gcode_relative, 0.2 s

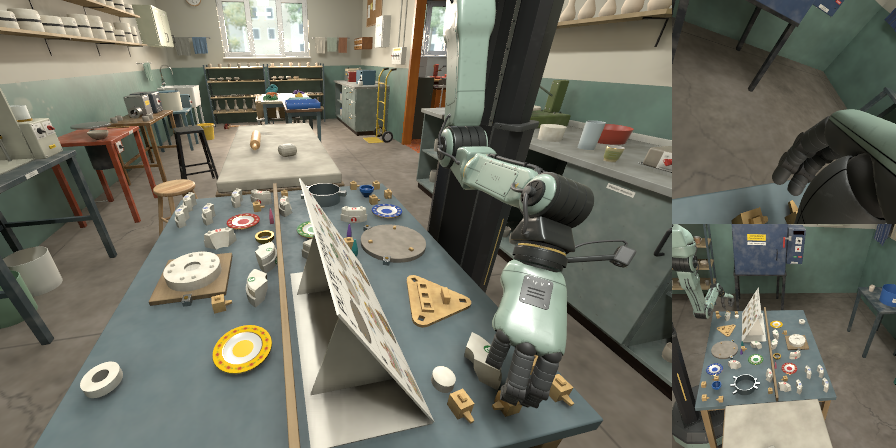R 442 444 85, 0 0 -100, 92 39 0, 47, tips 19 23 149, 31 89 150, 8 90 150, -13 48 80. Base. Camera 832 521 501, -51 -71 -48, -81 58 -1

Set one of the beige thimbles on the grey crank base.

G91 G1 X-1.9 Y-0.9 Z-14.2 A0.0 B0.0 C0.3 S44.6
M100 (thumb) -0.1 1.1 0.0
M100 (index) 0.0 -1.0 0.0
M100 (middle) 0.0 -1.0 0.0
